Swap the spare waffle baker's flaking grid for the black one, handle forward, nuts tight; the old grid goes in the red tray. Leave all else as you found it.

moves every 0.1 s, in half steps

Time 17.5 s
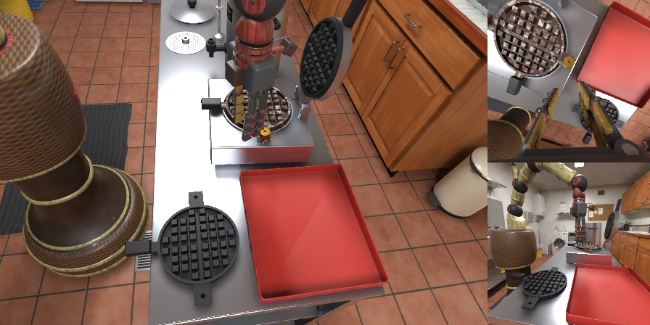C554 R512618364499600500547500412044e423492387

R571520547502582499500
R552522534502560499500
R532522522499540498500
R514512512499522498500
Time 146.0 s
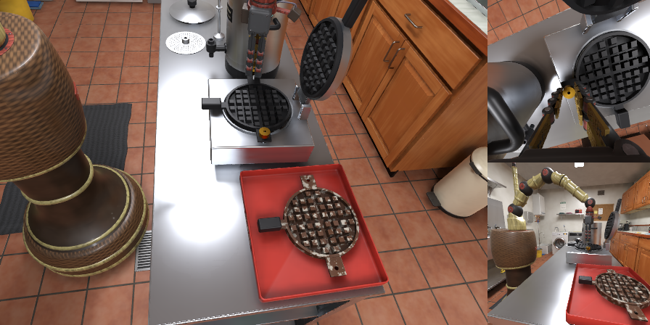C554 R518626427500600500483500401026e430499418

R498500501
R498502501
R498504501
R496506501
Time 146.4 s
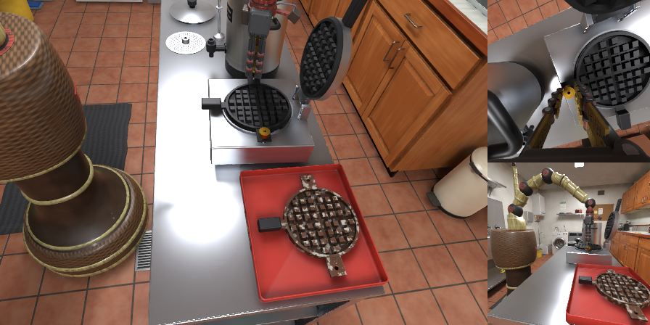C554 R518627427500600500483500401026e430499418

R496508501
R498508501
R498502501
hold
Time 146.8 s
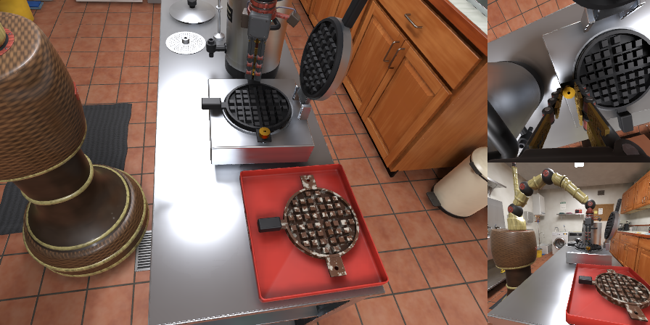C554 R518629427500600500483500401026e431500418

hold
R498498501500550500500
R498498501502600499500
R498498501502622499500
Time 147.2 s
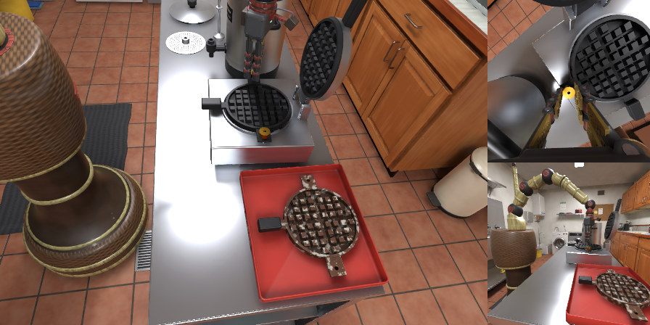C554 R518629427500600500450500413026e431500418

R498498501502622499500
R498498501503624501500
R498498501503624501500
R498498501502624499500
